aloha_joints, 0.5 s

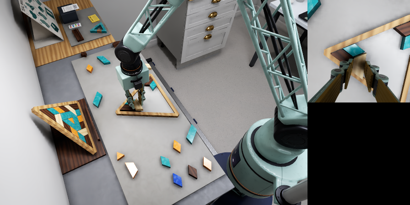R joints 2 30 118 0 33 42, 683 -28 71, 0 0 -100, -71 -71 0, 32. Torso joints 72. Base. Camera 401 526 926, 19 -55 -81, -95 -31 -1
[0.044, 0.521, 2.052, 0.005, 0.569, 0.739, 0.18, 0.072, 0.000, 0.000, 0.000]

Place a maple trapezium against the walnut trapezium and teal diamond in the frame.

[0.041, 0.532, 2.053, 0.005, 0.556, 0.741, 0.13, 0.072, 0.000, 0.000, 0.000]
